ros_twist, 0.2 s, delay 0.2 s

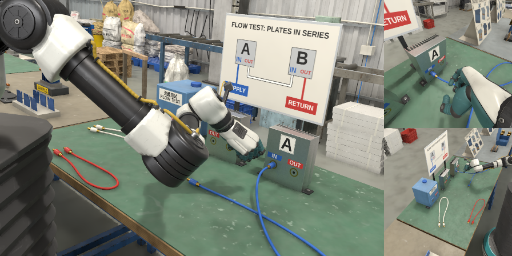R 408 -592 928, 54 -6 -84, -28 -96 -11, 14, tips 17 26 106, 17 67 107, 7 43 74, -10 40 66, -22 39 59. Base. Camera -614 -550 1347, 94 11 -33, 14 -99 7

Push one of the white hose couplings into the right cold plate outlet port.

twist: {linear: {x: 0.014, y: 0.010, z: -0.001}, angular: {x: -0.01, y: 0.01, z: 0.00}}
gripper: {position: 0.014}
thumb: {thumb_x: 0.000, thumb_y: 0.000, thumb_z: 0.000}
index: {index_x: 0.000, index_y: 0.000, index_z: 0.000}
middle: {middle_x: 0.000, middle_y: 0.000, middle_z: 0.000}
ring: {ring_x: 0.000, ring_y: 0.000, ring_z: 0.000}
little: {little_x: 0.000, little_y: 0.000, little_z: 0.000}
cmd_vel: {linear: {x: 0.167, y: 0.193}, angular: {z: 0.28}}
